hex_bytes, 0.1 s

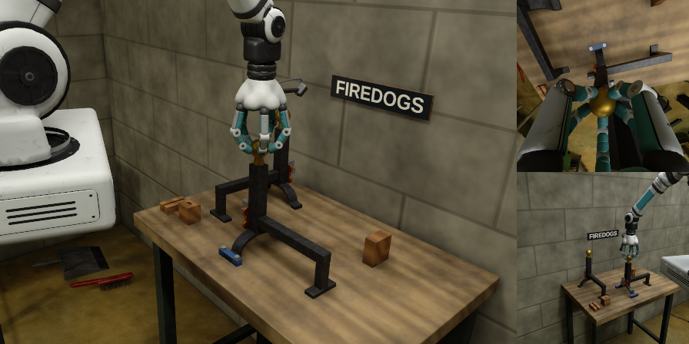R 11 326 930, 0 100 0, -46 0 -89, 35, tips 0 -27 145, 24 -8 144, 14 20 144, -15 20 144, -25 -8 145. Base. Camera 582, 1 38 92, 100 -3 0

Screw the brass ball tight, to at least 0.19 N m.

800800800800800800DE78007748568BE7C987387689F86F7968A08737367D2878800800800
